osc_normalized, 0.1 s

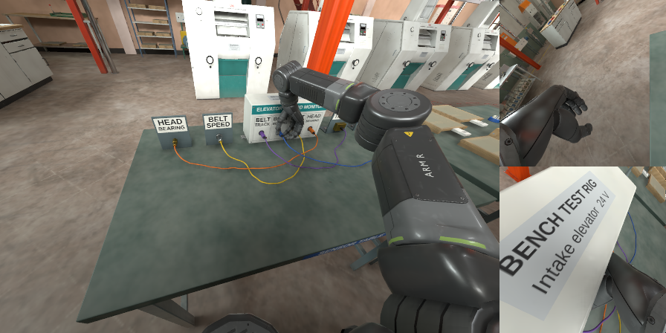R 632 -422 58, 9 30 -95, -13 -94 -31, 22, tips 15 28 124, 21 65 125, 4 65 125, -12 65 121, -28 66 109. L 469 292 199, 1 -3 -100, -84 -55 1, 26, tips 15 -26 124, 21 -68 125, 4 -67 125, -12 -68 121, -28 -70 109. Base. Head -24 34. Camera 154 -37 413, 65 -34 -68, -41 -91 7

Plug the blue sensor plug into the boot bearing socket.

[-0.016, -0.008, 0.029, 0.000, 0.000, 0.000, 0.49, 0.000, -0.009, 0.006, 0.000, 0.010, -0.001, 0.001, 0.017, 0.002, 0.000, 0.013, 0.001, -0.002, 0.018, 0.000, 0.002, 0.001, -0.001, 0.000, 0.000, 0.000, 0.45, 0.000, 0.000, 0.000, 0.000, 0.000, 0.000, 0.000, 0.000, 0.000, 0.000, 0.000, 0.000, 0.000, 0.000, 0.000, 0.000, 0.000, 0.000, 0.000, 0.000]
